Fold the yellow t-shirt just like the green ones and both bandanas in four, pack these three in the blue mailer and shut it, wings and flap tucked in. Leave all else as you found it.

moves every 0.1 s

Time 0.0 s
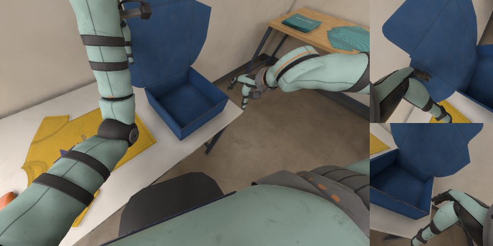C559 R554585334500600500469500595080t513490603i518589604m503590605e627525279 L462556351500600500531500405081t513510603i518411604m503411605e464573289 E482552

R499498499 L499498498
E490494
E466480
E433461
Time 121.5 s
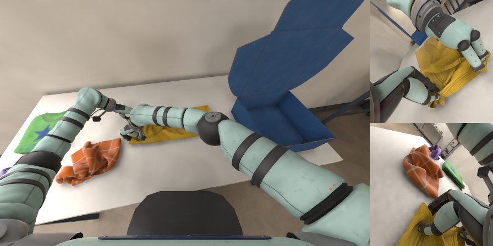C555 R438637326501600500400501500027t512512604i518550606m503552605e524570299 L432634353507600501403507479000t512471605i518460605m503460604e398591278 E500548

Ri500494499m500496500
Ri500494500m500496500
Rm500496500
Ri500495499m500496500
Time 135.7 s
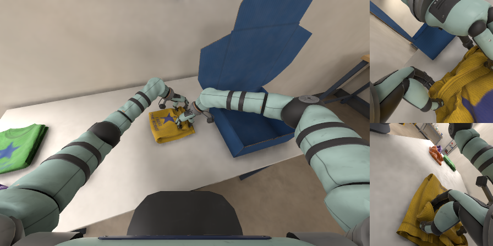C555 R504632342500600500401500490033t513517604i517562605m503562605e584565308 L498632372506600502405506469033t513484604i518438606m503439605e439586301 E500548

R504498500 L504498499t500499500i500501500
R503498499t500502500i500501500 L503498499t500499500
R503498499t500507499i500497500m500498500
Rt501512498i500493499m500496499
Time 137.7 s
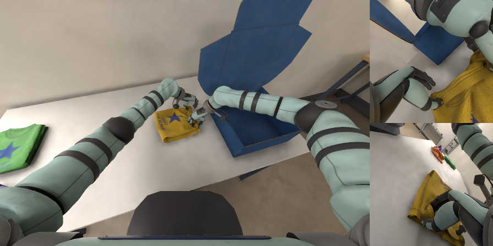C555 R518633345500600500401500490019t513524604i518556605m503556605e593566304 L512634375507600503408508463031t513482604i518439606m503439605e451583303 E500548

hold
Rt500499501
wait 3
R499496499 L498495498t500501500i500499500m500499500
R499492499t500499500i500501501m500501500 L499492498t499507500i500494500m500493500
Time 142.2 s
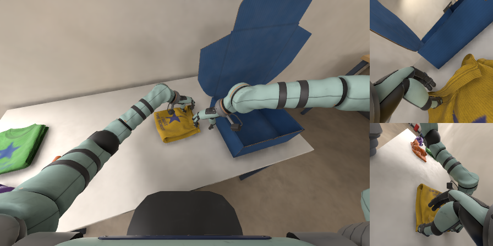C555 R523609327500600500404500527044t512511605i518568606m503568606e609540297 L507629367515599508411517457026t513480604i518441605m504441606e436593297 E500548

hold
R499499498
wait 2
Lt500497500i500503500m500504500
Lt500495500i500506500m500506500
Lm500506500
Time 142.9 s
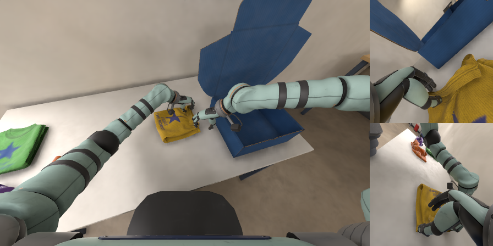C555 R523609327500600500404500527044t512511605i518568606m503568606e609540297 L507629367515599508411517457019t513477604i518445606m504445606e436593297 E500548

Lt500496500i500506500m500506500
Lt500496500i500506500m500506500
Lt500496500i500506499m500506499
Lt500496500i500506499m500506499
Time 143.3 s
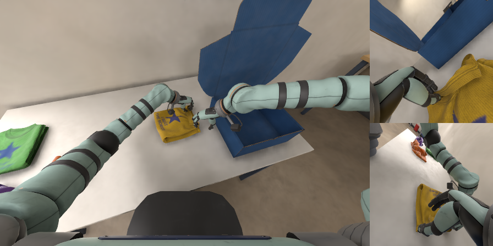C555 R523609327500600500404500527044t512511605i518568606m503568606e609540297 L507629367515599508411517457007t513472604i518452605m504452605e436593297 E500548

Lt500496500i500505500m500506500
Lt500496500
Lt500496500i500505500m500505500
Lt500496500i500505499m500506500
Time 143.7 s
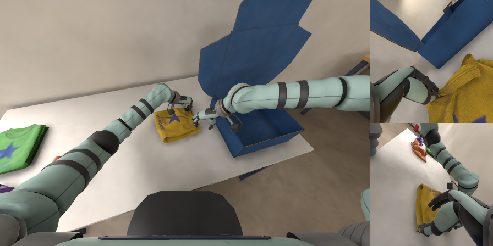C555 R523609327500600500404500527044t512511605i518568606m503568606e609540297 L507629367515599508411517457000t513468604i518457606m504458606e436593297 E500548

Lt499495500i500505499
Lt500495500i500504499
Lt500494500
Lt500492499
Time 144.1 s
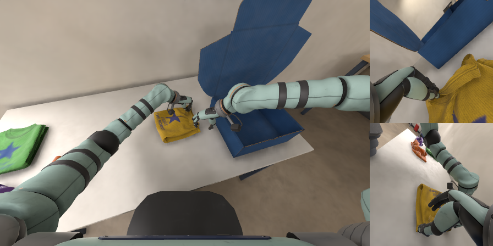C555 R523609327500600500404500527044t512511605i518568606m503568606e609540297 L507629367515599508411517457000t513466606i518458605m503461606e436593297 E500548

Lt501489496i499507497m500504497
Lt502475489i497517492m501508495
Lt505464480i496524486m502512492
Lt506464478i495525484m502512492
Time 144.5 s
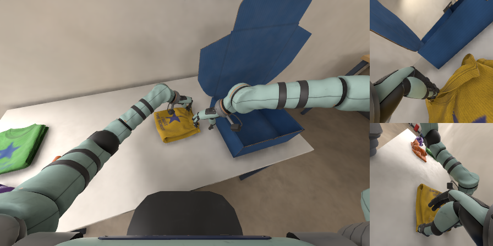C555 R523609327500600500404500527044t512511605i518568606m503568606e609540297 L507629367515599508411517457000t511460604i518462604m503462605e436593297 E500548

Li495523486
Lt506468480
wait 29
L500497499500501500500
L500495499t504477487i497514492m501505496
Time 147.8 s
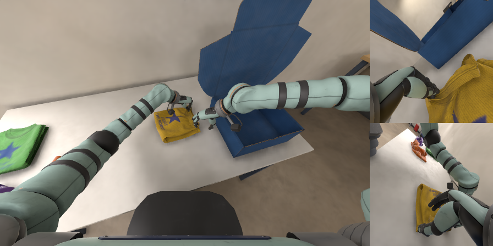C555 R523609327500600500404500527044t512511605i518568606m503568606e609540297 L508629368515599508411517457000t512458603i518462604m503462605e436593297 E500548

L500494498500501500500t502504499i500494501m499483503
L500493498500502500500t501529502i500470503m499467501
L500492498500503500500t501534502i500465501m499467500
L500492498t501534501i500472500
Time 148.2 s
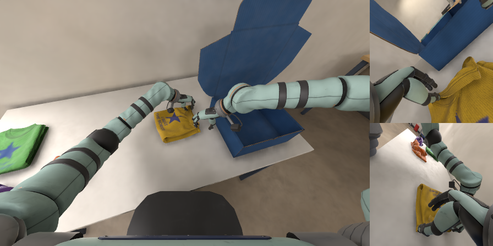C555 R523609327500600500404500527044t512511605i518568606m503568606e609540297 L508627367515599507410517460029t513478606i519438607m503435607e436591298 E500548

L501492499500502500500i499486498m500490499
L501492498500503500500
L501493498
L500493498500502500500
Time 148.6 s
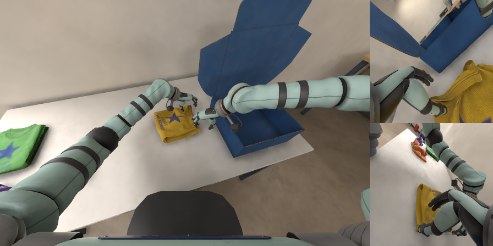C555 R523609327500600500404500527044t512511605i518568606m503568606e609540297 L508624367515599507409517463059t513496604i518425605m504425606e437590299 E500548

L500494498500502499500
L500495498
L500497499500501500500
hold
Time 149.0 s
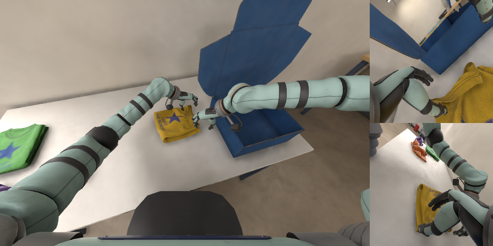C555 R523609327500600500404500527044t512511605i518568606m503568606e609540297 L509623367516599506408517465060t513497604i518424605m504425606e437589299 E500548

hold
hold
L499503498
L499508498
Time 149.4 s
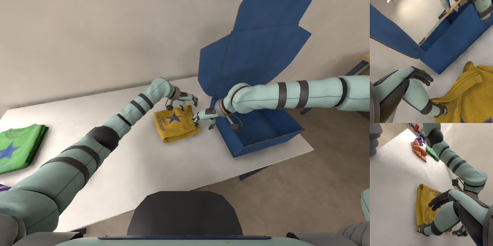C555 R523609327500600500404500527044t512511605i518568606m503568606e609540297 L509624367516599506408517465060t513497604i518424605m504425606e437590299 E500548

L500510498
L500510498
L499510498
L499510498
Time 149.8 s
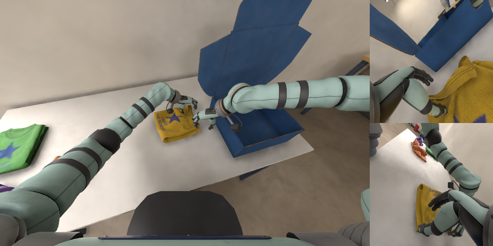C555 R523609327500600500404500527044t512511605i518568606m503568606e609540297 L508629366516599506408517465060t513497604i518424605m504425606e438592298 E500548

L500505498
hold
hold
L501498499t500496500i500503500m500503500
L503498500501500499500t500490500i500509500m500508500
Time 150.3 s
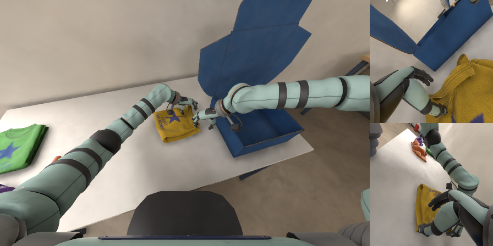C555 R523609327500600500404500527044t512511605i518568606m503568606e609540297 L509630366516599506408517465059t512497604i518424605m504425606e438592298 E500548

L505498501t500487500i500512500m500512500
L506498501t500488500i500512500m500512500
L507498501501500499500t500490500i500511500m500511499
L508498501501500498500t500497500i500505500m500506500
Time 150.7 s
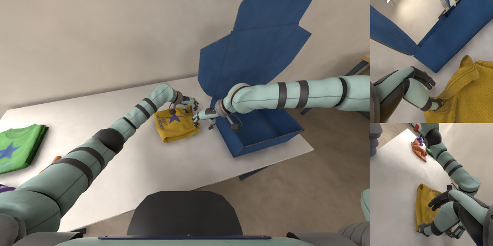C555 R523609327500600500404500527044t512511605i518568606m503568606e609540297 L511630367517598507408518465033t513484604i518438605m504438606e441592298 E500548

L509498501501500498500t500497500i500504500m500504500
L508498501501500498500t500501500i500501500m500501500
L508497501501499498500t501492499i500507499m500503499
L508496501501500498500t500499500i500501500m500501500
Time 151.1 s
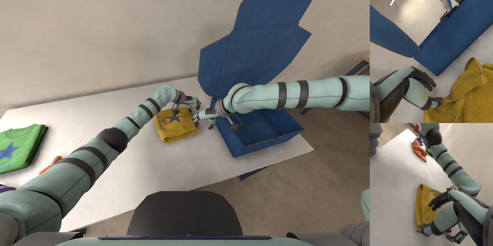C555 R523609327500600500404500527044t512511605i518568606m503568606e609540297 L516630368520598508409522465023t513480604i518444605m504443605e444591299 E500548

L507496501501500498500t500494499i500504499m500503499
L507496501501500498500t500501500i500498500m500499500
L505497500501500498500
L503497499
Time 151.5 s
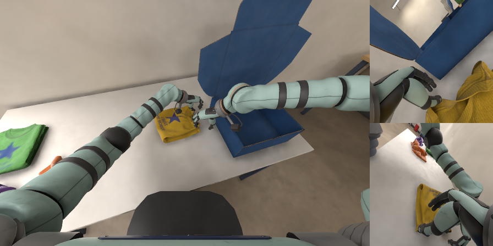C555 R523609327500600500404500527044t512511605i518568606m503568606e609540297 L519629369523597509409525466020t513477604i518445605m504444605e447591299 E500548

L501498499
L500498499
hold
hold
hold
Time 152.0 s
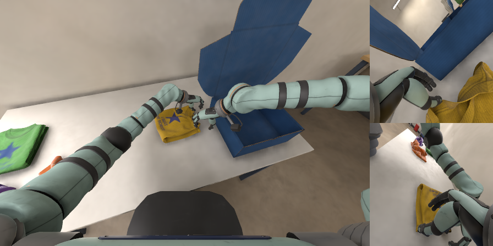C555 R523609327500600500404500527044t512511605i518568606m503568606e609540297 L520629370523597509410525466022t513478604i518444605m504443605e447590299 E500548

Re504519498
Re507539495
R499499498e506545493
Re503546492
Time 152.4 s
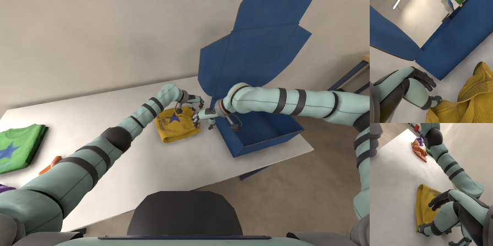C555 R522609326500600500404500527044t512511605i518568606m503568606e612553294 L520629370523597509410525466022t513478604i518444605m504443605e447591299 E500548

Re499548491 L499498499500500499500
Re495549490
Re490550489
Re484551489
